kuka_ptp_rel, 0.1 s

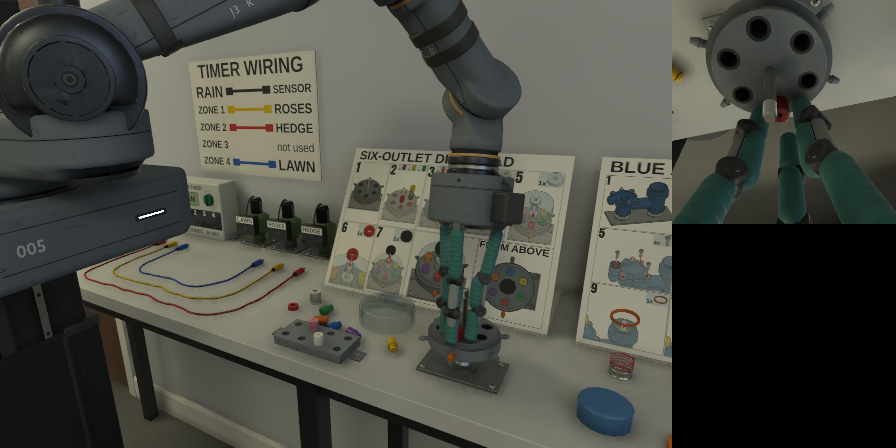R joints -6 -51 57 83 -25 59 107, 457 314 85, 0 -22 -98, 87 49 -11, 23. Torso joints 825. Base. Camera 614 -211 388, -52 81 -28, 85 53 -4

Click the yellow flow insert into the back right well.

PTP_REL {A1 0.15, A2 -0.01, A3 -1.59, A4 0.60, A5 -0.04, A6 0.93, A7 -1.21}
